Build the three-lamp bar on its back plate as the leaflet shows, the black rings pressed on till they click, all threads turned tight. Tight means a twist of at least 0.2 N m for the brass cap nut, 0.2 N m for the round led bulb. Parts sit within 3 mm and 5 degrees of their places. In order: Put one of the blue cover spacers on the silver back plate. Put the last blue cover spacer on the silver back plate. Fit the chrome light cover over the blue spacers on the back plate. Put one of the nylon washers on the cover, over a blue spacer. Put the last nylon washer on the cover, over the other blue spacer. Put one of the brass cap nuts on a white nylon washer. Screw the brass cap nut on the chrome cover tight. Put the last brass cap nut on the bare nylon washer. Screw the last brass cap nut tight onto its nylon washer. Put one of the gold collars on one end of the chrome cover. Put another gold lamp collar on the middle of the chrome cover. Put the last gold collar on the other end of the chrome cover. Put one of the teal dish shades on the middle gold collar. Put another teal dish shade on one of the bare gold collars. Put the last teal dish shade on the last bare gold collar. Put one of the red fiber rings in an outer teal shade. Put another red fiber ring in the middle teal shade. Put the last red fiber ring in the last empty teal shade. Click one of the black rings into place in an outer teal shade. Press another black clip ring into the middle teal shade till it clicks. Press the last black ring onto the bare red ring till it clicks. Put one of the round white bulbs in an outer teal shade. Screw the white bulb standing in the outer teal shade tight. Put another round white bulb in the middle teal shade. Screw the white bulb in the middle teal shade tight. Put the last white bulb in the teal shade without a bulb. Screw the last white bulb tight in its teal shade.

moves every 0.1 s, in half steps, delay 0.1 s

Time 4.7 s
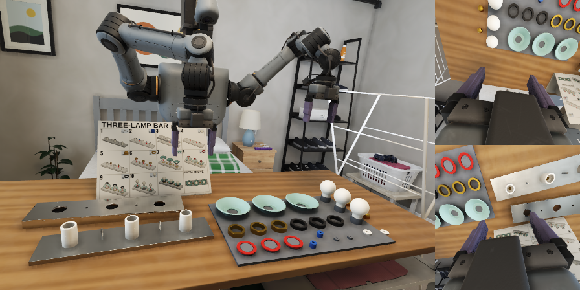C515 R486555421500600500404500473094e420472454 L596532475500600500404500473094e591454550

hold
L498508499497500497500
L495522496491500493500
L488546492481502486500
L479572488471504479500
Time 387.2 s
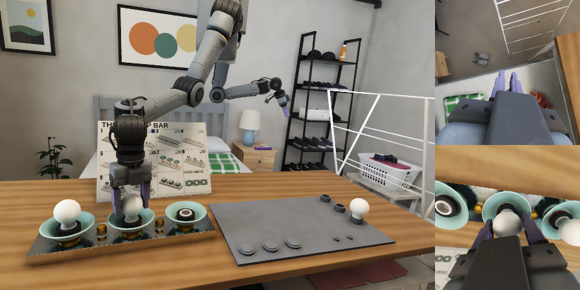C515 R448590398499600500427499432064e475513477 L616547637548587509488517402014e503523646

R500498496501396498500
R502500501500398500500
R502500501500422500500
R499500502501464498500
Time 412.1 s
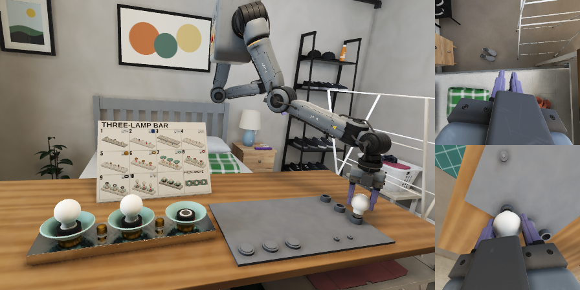C515 R628594437500600500413500549055e565515495 L616547660546587517505517402014e503523649

R461464489499478502500
R430480484500462500500
R405488479500448500500
R387492476500438500500
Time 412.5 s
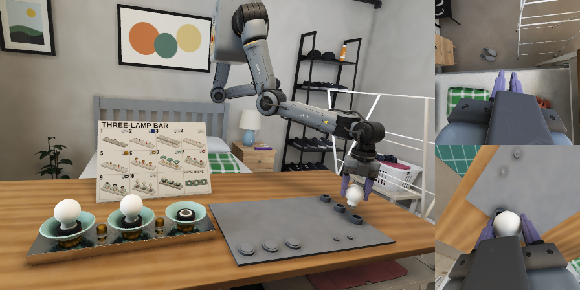C515 R617586435500600499404501530055e555519496 L616547660546587517505517402014e503523649

R381494474500434500500
R381494474500434500500
R381494474500434500500
R381494474499434502500
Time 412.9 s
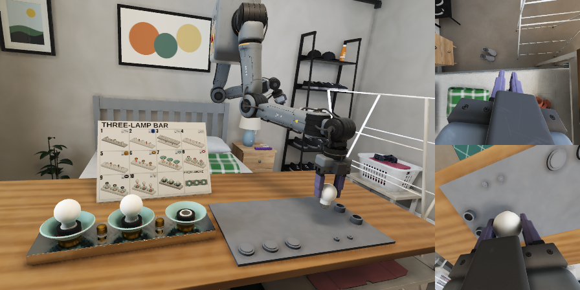C515 R591584429501600499402501480055e539524502 L616547660546587517505517402014e503523649

R380494476499434502500
R381494477500434503500
R381494477500432503500
R381492477499432502500
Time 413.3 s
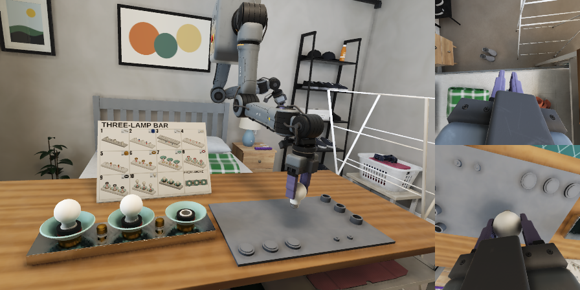C515 R565583424500600499424500434055e532525508 L616547660546587517505517402014e503523649

R380492478499434502500
R379494480500434503500
R380492478500434503500
R380492478500434503500e498496462
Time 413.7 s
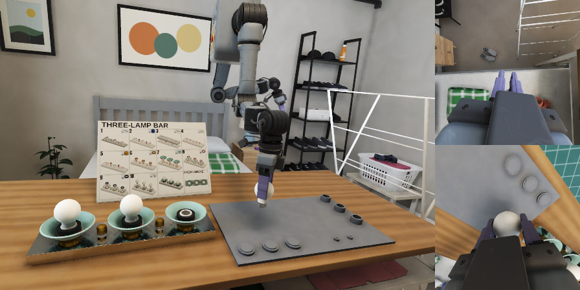C515 R538581419500600499466499406055e532525508 L616547660546587517505517402014e503523649

R380492478500432500500
R379492480500434500500
R380492483500434503500
R381492481500434503500
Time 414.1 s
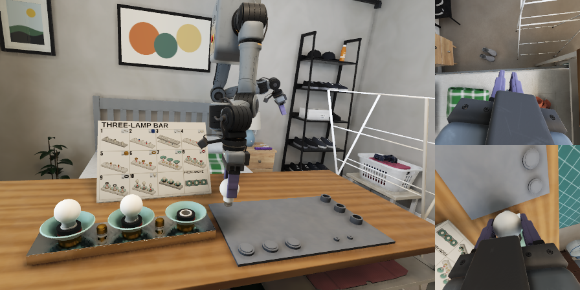C515 R511580415500600499517499401055e530524499 L616547660546587517505517402014e503523649

R384494481502436501500
R398498484502444501500
R421504490500456500500
R452512495500472500500
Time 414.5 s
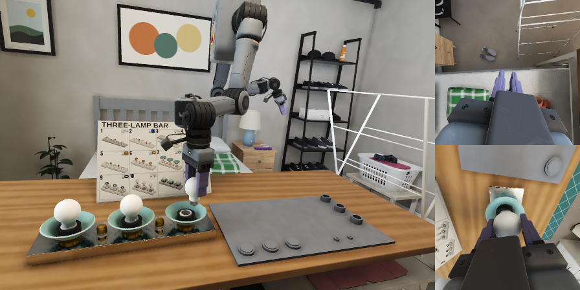C515 R488579411500600500558500419055e518520487 L616547660546587517505517402014e503523649

R480522498
R497522500
hold
hold
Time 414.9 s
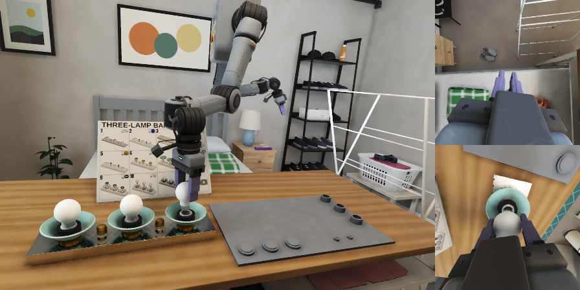C515 R483583411500600500565500424055e509518487 L616547660546587517505517402014e503523649

hold
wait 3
R500502500
R500508500
R499510502
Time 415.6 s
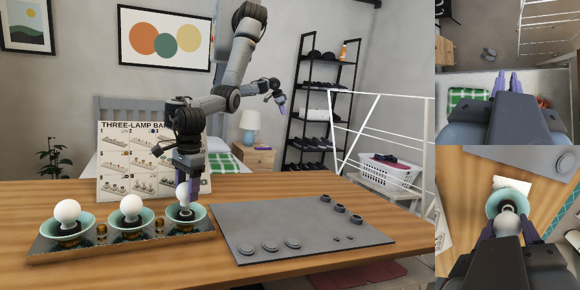C515 R483583410500600500565500424055e509518487 L616547660546587517505517402014e503523649

R499512502
R500512500
R501510498
R501510498
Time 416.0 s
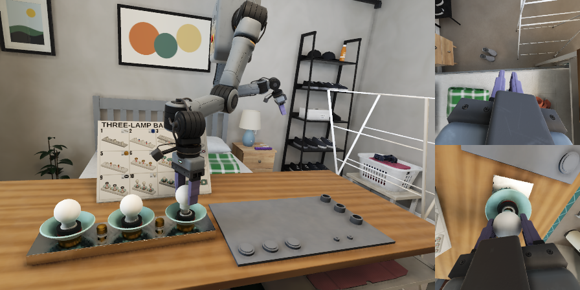C515 R483586411500600500565500424055e507518488 L616547660546587517505517402014e503523649

R499510502
R498506503500498500497
hold
hold
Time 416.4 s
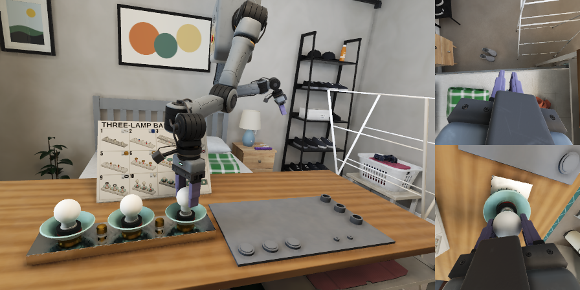C515 R484587410500600500565500424055e506518488 L616547660546587517505517402014e503523649

hold
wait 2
R496504502502546501500
R496504502502592501500
R496504502500606500500
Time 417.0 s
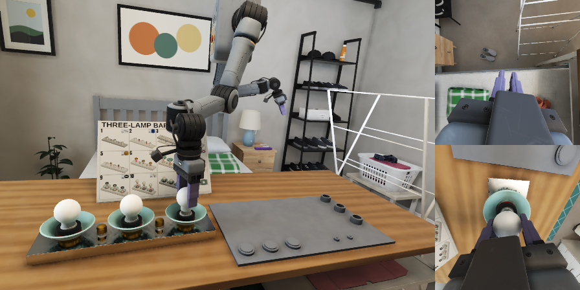C515 R484587410500600500555500416055e508518489 L616547660546587517505517402014e503523649

R498504503500608500500
R498504503502608501500
R498504503502608501500
R498502503500608500500
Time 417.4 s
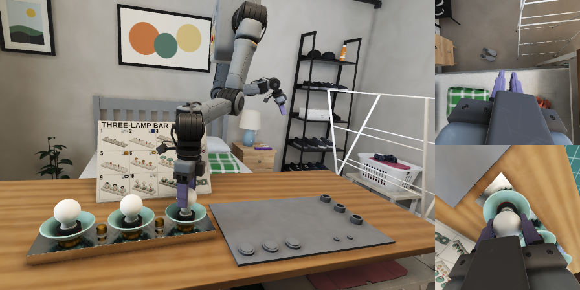C515 R484587410500600500468500405055e514521491 L616547660546587517505517402014e503523649

R498502503500608500500
R499502502500608500500
R499504502500608500500
R499504502500608500500
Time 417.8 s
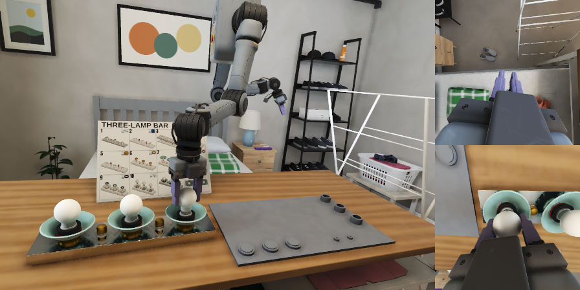C515 R483587410500600500409500459055e518522493 L616547660546587517505517402014e503523649

R499502502501606498500
R499502502501606498500
R500502500500606500500
R500502500500606500500
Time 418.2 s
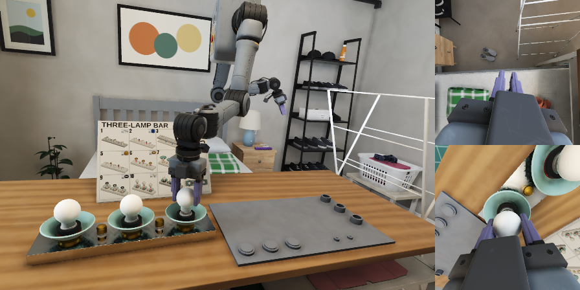C515 R484588410500600501404500529055e520522492 L616547660546587517505517402014e503523649

R500502500500606500500
R500502500500606500500
R498502499498606499500
R498502499498604499500
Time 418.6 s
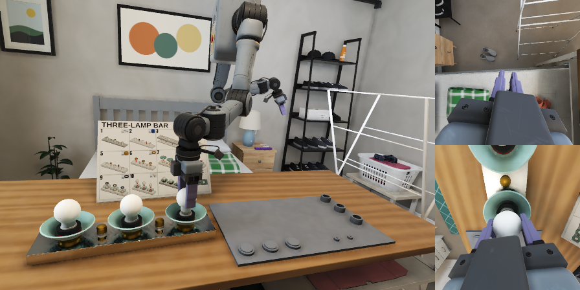C515 R484588411500600500465500594055e522521489 L616547660546587517505517402014e503523649

R498502499500606500500
R498502499500606500500
R497502500499606502500
R496502499499606502500
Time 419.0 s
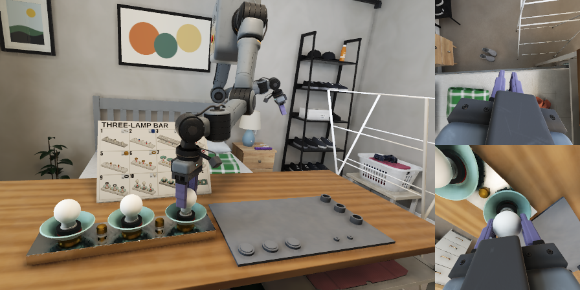C515 R484588411501600500544500590055e524519483 L616547660546587517505517402014e503523649

R496502499500606500500
R497502500500606500500e525480459
R497502500499606502500e516488477
R497502500499606502500e506496495
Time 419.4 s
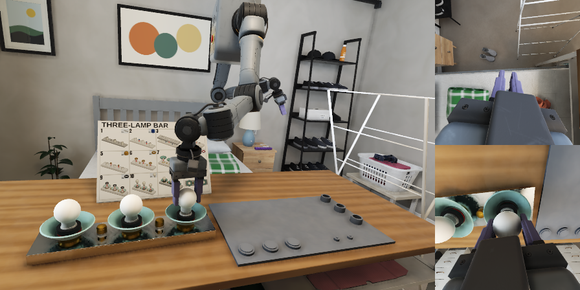C515 R484588410501600500595499530055e529515474 L616547660546587517505517402014e503523649

R497502500499606502500e503500500
R496502502500606500500e501500498
R496502502500606500500e500500500
R496502502500606503500e500500500
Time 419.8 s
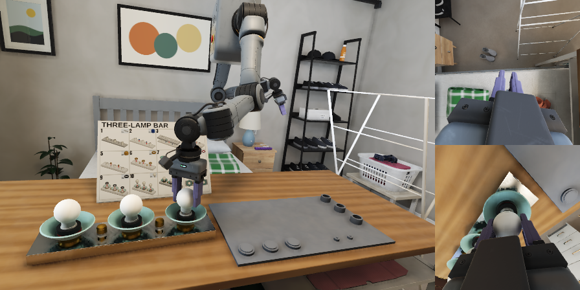C515 R484588410501600500592499461055e530515473 L616547660546587517505517402014e503523649

R496502502500606503500e509490484
R496502502502606501500
R496502502502598501500
R498502503502560501500
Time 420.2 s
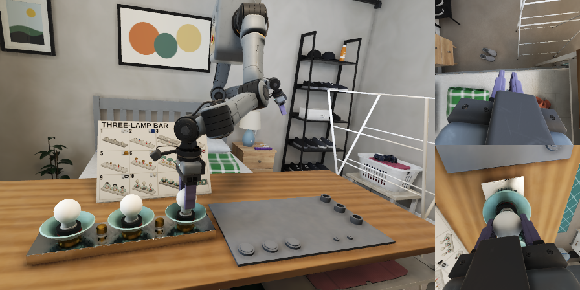C515 R484588410500600500535499406055e532512469 L616547660546587517505517402014e503523649

R498502503502520501500
hold
R498502503500500500500
hold
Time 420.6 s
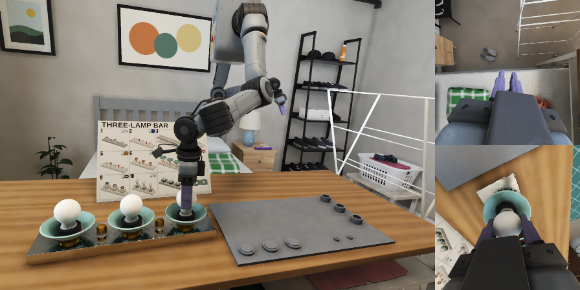C515 R484588410500600500508500400055e535510466 L616547660546587517505517402014e503523649

hold
R499500502500500500500
hold
hold
hold
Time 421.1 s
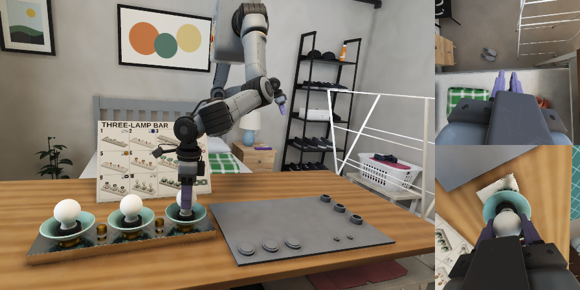C515 R484588410500600499507499400055e535510466 L616547660546587517505517402014e503523649

R499500502500498500509
hold
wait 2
R500500497500496500500
R498500499502460501500
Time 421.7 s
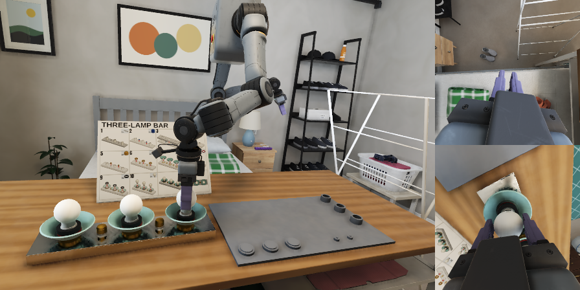C515 R484588411500600500507500400064e535510466 L616547660546587517505517402014e503523649

R497500500502416501500
R499502502500396500500e473528545
R500500500498392499500
R499500502500392500500
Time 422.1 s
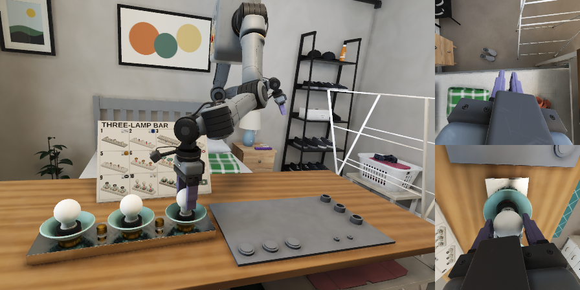C515 R483588410499600500547501412064e531514471 L616547660546587517505517402014e503523649

R500500500500392500500
R500502500498392499500
R500500500500392497500
R500500500500394500500
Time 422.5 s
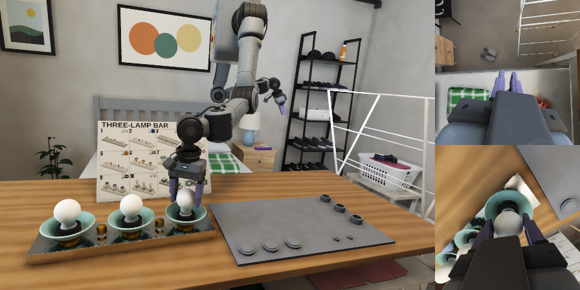C515 R483589411500600500599500485064e526518481 L616547660546587517505517402014e503523649

R501500498498394499500
R500500500498392499500
R498500499500392500500
R500500500500394500500
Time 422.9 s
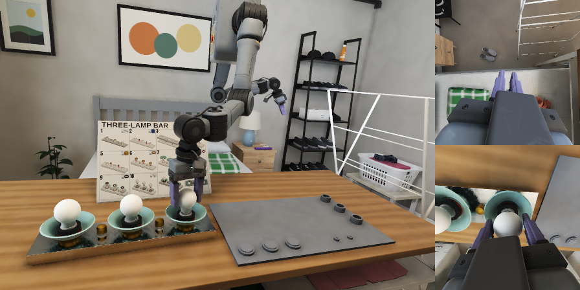C515 R483589410500600500578500563064e523521488 L616547660546587517505517402014e503523649

R500500500498394499500
R500500500498392499500
R500500500500392500500
R500500500501392498500
